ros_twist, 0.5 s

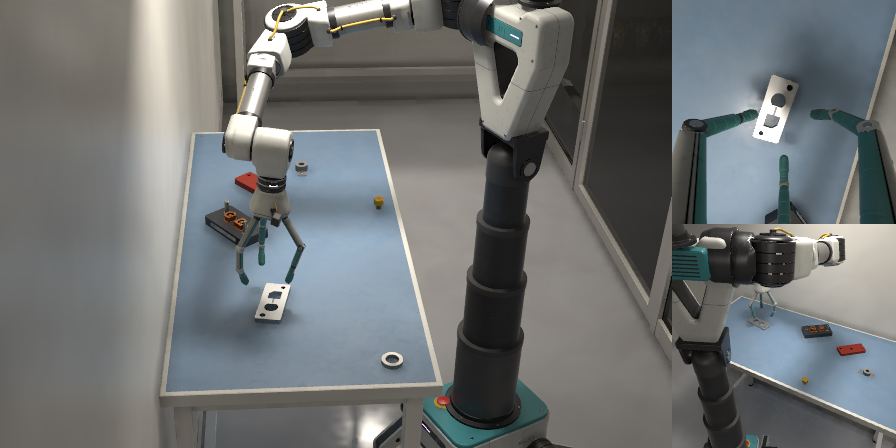R 561 -98 924, 10 2 -99, 68 -73 5, 90, tips 0 -52 200, 45 26 200, -44 25 200. Base. Camera 1282 1504 2113, -42 -75 -52, -88 48 1

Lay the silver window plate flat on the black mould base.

twist: {linear: {x: 0.004, y: 0.019, z: -0.059}, angular: {x: -0.05, y: 0.14, z: 0.26}}
gripper: {position: 0.090}
thumb: {thumb_x: 0.000, thumb_y: 0.000, thumb_z: 0.000}
index: {index_x: 0.000, index_y: 0.000, index_z: 0.000}
middle: {middle_x: 0.000, middle_y: 0.000, middle_z: 0.000}
cmd_vel: {linear: {x: 0.000, y: 0.000}, angular: {z: 0.000}}
